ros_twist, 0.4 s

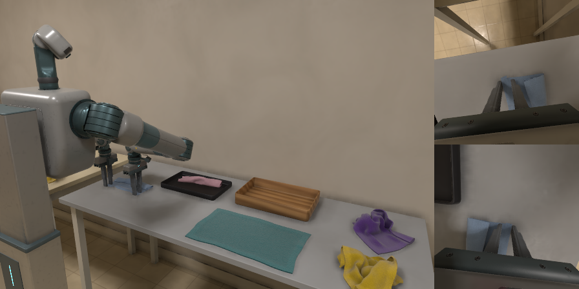R 510 59 813, 0 0 -100, -100 5 0, 27. L 515 281 813, 0 0 -100, 100 -3 0, 25. Base. Camera -642 -1046 1532, 85 45 -28, 47 -88 1

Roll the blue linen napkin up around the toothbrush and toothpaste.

right_twist: {linear: {x: 0.007, y: 0.000, z: -0.003}, angular: {x: 0.00, y: 0.00, z: 0.00}}
right_gripper: {position: 0.021}
left_twist: {linear: {x: 0.006, y: 0.000, z: -0.003}, angular: {x: 0.00, y: -0.01, z: 0.00}}
left_gripper: {position: 0.019}
cmd_vel: {linear: {x: 0.000, y: 0.000}, angular: {z: 0.000}}
